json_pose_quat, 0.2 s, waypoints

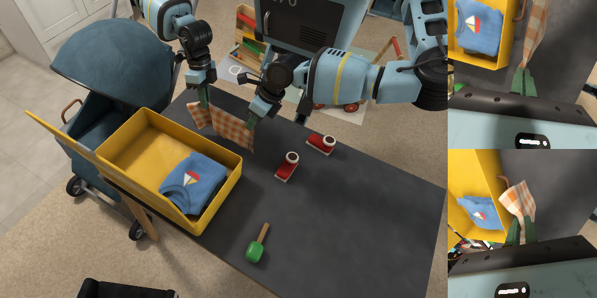R 425 -132 156, 20 23 -95, -96 -13 -23, 11. L 430 34 158, 21 -25 -94, -98 0 -21, 2. Base. Camera 927 246 806, -48 -30 -82, -53 85 0
{"right": {"position": [0.425, -0.132, 0.156], "rotation": [0.154, -0.753, 0.640, -0.002], "gripper": 0.011}, "left": {"position": [0.430, 0.034, 0.158], "rotation": [0.015, 0.689, -0.705, 0.166], "gripper": 0.002}, "base": [0.000, 0.000, 0.000]}

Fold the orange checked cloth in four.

{"right": {"position": [0.431, -0.132, 0.145], "rotation": [0.143, -0.766, 0.626, -0.016], "gripper": 0.006}, "left": {"position": [0.437, 0.035, 0.145], "rotation": [0.019, 0.689, -0.705, 0.169], "gripper": 0.000}}
